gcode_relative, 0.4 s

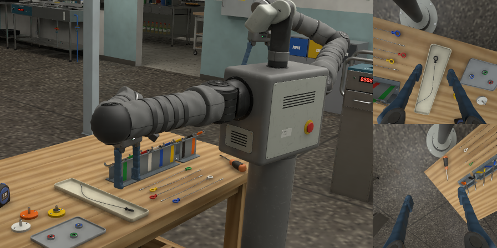R 365 -336 387, 0 0 -100, 32 95 0, 124. L 270 379 111, -2 -1 -100, -26 97 -1, 71. Camera -929 1280 733, 70 -66 -28, -68 -73 6

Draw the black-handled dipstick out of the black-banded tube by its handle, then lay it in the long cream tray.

T2 G91 G1 X5.5 Y0.3 Z21.0 A0.4 B-0.7 C0.0 S70.5
